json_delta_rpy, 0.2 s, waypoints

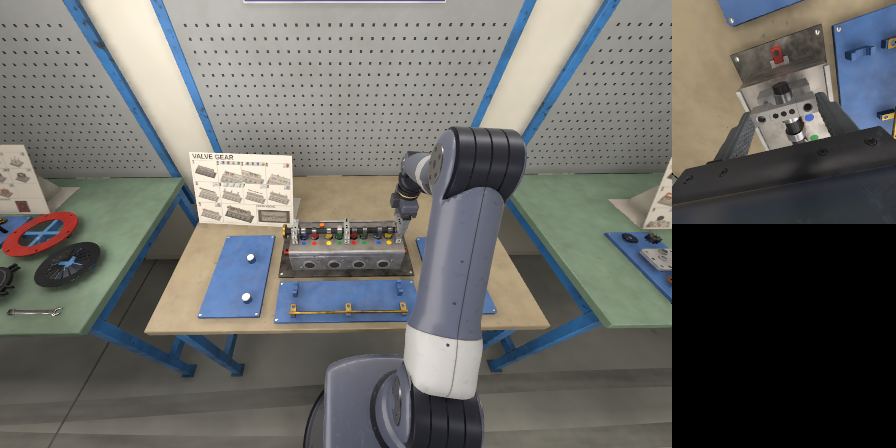R 571 -61 179, -1 1 -100, -100 -2 1, 75. Base. Head 0 48. Camera 20 154 778, 67 0 -74, 0 -100 0

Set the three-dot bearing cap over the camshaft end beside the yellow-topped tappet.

{"arm": {"position": {"x": 0.0, "y": -0.5, "z": -5.3}, "rotation": {"roll": -0.1, "pitch": 0.0, "yaw": 0.1}, "grip": 0.60}, "base": {"forward": 0.1, "left": 0.0, "turn_left": 0.0}, "head": {"pan": -0.1, "tilt": -0.1}}
